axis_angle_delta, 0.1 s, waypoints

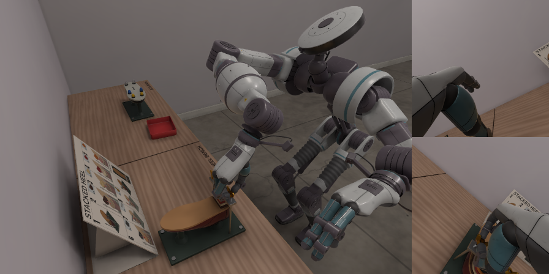R 797 283 192, 2 -5 -100, 99 10 2, 2, tips 24 42 133, 27 72 135, 9 56 78. L 744 561 280, 61 10 -78, -78 -11 -62, 119, tips 21 14 152, 30 -130 154, 6 -130 154. Base. Camera 1097 731 761, -38 -74 -56, -88 47 -3

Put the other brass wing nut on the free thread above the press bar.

right position: -0.1 0.1 0.3; rotation: 0.04 -0.01 1.00 0.2; gripper: 0.0; thumb: 0.1 0.6 -0.2; index: 0.1 -0.6 -0.2; middle: 0.0 0.0 0.0
left position: -0.1 0.1 0.0; rotation: -0.39 -0.92 -0.04 0.1; thumb: 0.0 0.0 0.0; index: 0.0 0.0 0.0; middle: 0.0 0.0 0.0
base: 0.0 -0.1 0.0
